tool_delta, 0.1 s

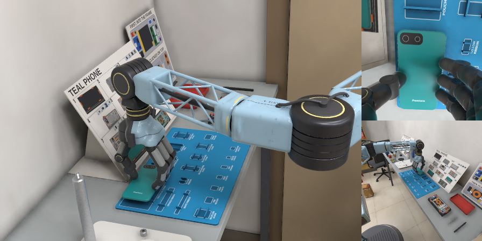R -140 714 1074, 1 100 0, 95 -1 -32, 51, tips 0 -38 176, 30 36 179, 0 36 178, -30 36 179. Camera 759, -3 46 89, 100 7 0

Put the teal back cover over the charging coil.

R539509486500500500485t500509498i500494499m500495499r500494499
